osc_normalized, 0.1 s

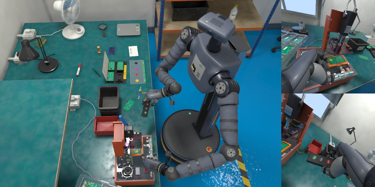R 444 18 219, 38 -5 -92, 87 -32 37, 20, tips 14 22 124, 14 69 125, 6 45 63, -10 43 56, -22 41 51. L 537 315 153, -18 -72 -67, -96 28 -4, 27, tips 15 -18 125, 15 -76 125, 6 -44 74, -10 -41 66, -22 -40 60. Base. Camera 758 838 1542, -19 -56 -81, -95 32 0

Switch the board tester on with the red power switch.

[0.000, 0.000, 0.000, 0.000, 0.000, 0.000, 0.91, 0.000, 0.000, 0.000, 0.000, 0.000, 0.000, 0.000, 0.000, 0.000, 0.000, 0.000, 0.000, 0.000, 0.000, 0.000, 0.049, 0.042, -0.004, 0.076, -0.061, 0.017, 0.42, 0.000, 0.000, 0.000, 0.000, 0.000, 0.000, 0.000, 0.000, 0.000, 0.000, 0.000, 0.000, 0.000, 0.000, 0.000, 0.000, 0.000, 0.000]
